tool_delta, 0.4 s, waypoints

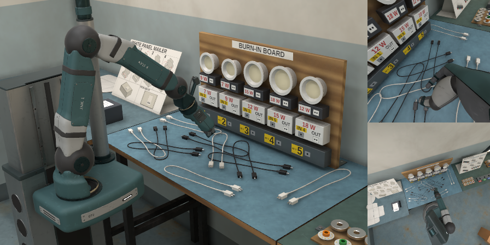R 39 684 1609, 0 68 73, 69 53 -50, 14, tips 15 26 124, 15 67 125, 6 44 74. Base. Camera 802, -2 38 93, 100 5 0

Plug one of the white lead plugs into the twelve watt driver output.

R456593438485484580501t500500500i500501500m500500500 B500500500
